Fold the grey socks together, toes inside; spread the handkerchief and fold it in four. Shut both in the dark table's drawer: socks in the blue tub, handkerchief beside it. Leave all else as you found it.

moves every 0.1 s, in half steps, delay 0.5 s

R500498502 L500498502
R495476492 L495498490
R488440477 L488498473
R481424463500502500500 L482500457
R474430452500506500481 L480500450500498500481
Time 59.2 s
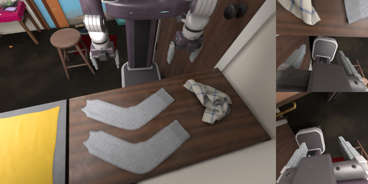C559 R464627359500600499401500489094e465502375 L550608354500600500401500489094e555493393

R467444439500518500500 L475498440498492500500
R460460427500534500474 L470498430498482500484
R457478423502544500500 L468500426498476500500
R457492419502544502485 L470500426498476502485
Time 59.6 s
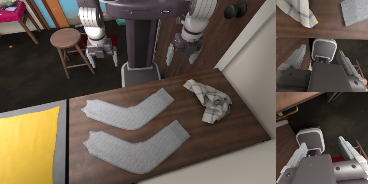C559 R462616355500600499401500490094e464494381 L547608349500600500401500489094e554495390

R457498419500542502500 L470498426496476502500
R455498421498540500500 L470498428496476500500
R467498443498528500500 L478498448498482500500
R488500477498512502500 L490498479
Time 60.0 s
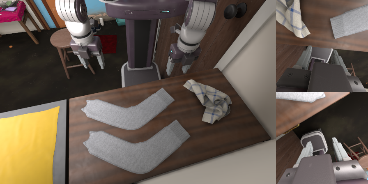C559 R453607339501600500401501513059e460494380 L541608334501600500403501477059e550502382

R500498498
R502496504498500500500
hold
R502498500500500500500
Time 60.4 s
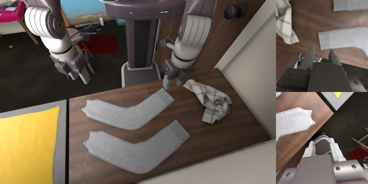C559 R444607323501600500408501540044e455502372 L535608319500600499408500462044e547512375

hold
R502498502
L504496504
hold
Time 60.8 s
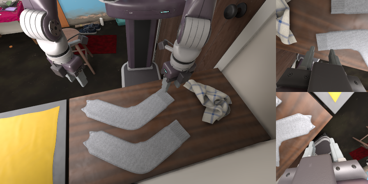C559 R444607323500600500409500541044e455502372 L534607318500600499408499461044e547512375

L502498502
hold
hold
B501499501
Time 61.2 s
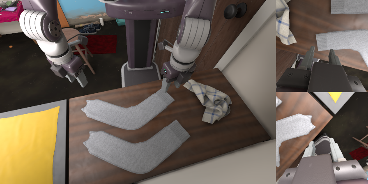C559 R444607322500600500409500541044e455502372 L535607318500600499408499461044e547512375

B509496505
B522491513
R500502496 B535486521
B545482526
B551480529
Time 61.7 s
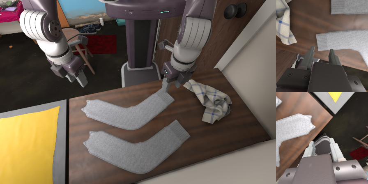C559 R444607322500600500409500541044e455502371 L535607318500600499408499461044e547512375

B551479530
B547481528
B537485523
B526490516
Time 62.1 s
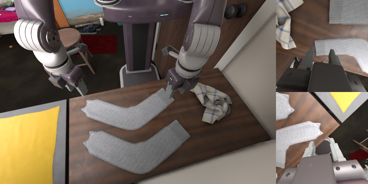C559 R448607304500600499406500535044e456502353 L538607305500600498410499456044e548512362

B512495507
hold
hold
hold
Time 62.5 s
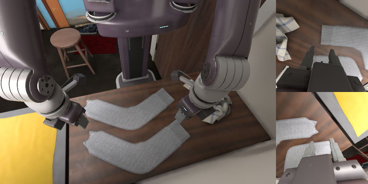C559 R454608277500600500404500527044e458502328 L545608285500600499414500449044e549512345

hold
hold
hold
hold
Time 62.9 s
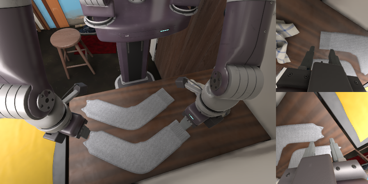C559 R456607274500600500403500526044e459501324 L546607284500600498415499447044e550511342

R504542504498500496500 L502542506498498504500
R504584502497500492500 L504586504497498508500
R502586498498500494500 L504588502498498506500
R502568500498500496500 L502568502498498504500
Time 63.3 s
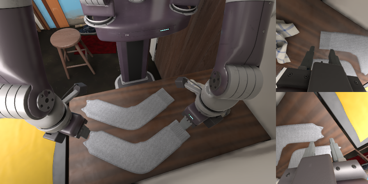C559 R456608273500600500403500526044e459502324 L546607283500600499415500447044e550512342

R502554504 L502552504
R502542506 L502542504
R500524504 L500526504
hold
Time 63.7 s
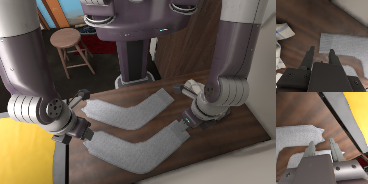C559 R456621273504600499404504526044e458511319 L546621284497600498416496446044e551520338

hold
R502506502 L500510502
L500506502
R506506500 L496506500
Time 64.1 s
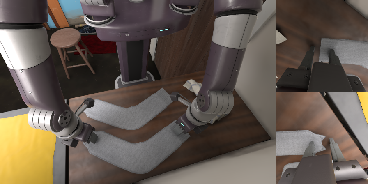C559 R456630273505600498404505526044e457517315 L546629284496600497416495446044e551525336

R512506499500500498485 L490506495500502502485
R518506497 L484506493
R520506497502500498471 L484506493500500502479
R516506499 L486506495
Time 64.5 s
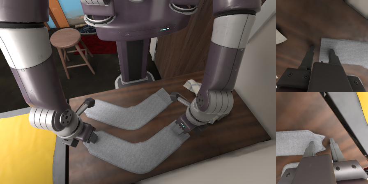C559 R456630273504600498404505526044e457517315 L546629284496600497416495446044e551526336

R514506499500500500493 L488508497500500500493
R512506501500500500493 L492508497500500500493
R508508503502500500495 L496508500
hold
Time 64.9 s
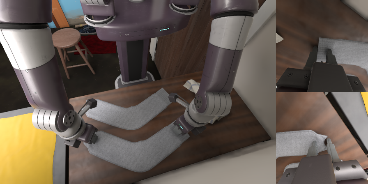C559 R459630272505600498404505527014e459517315 L544629282496600497416495446015e550527336

L498508502
R502508502500500498500
hold
hold
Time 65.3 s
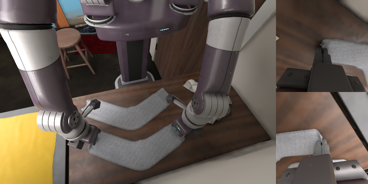C559 R461630272504600498404505527002e460517315 L542629281496600497416495446006e549528335

R500464506500500496500 L497464508498500504500
R495420510499500492500 L497422514495500508500
R491398517497500490500 L496398522493500510495
R486402525497500486500 L496400532493500512500
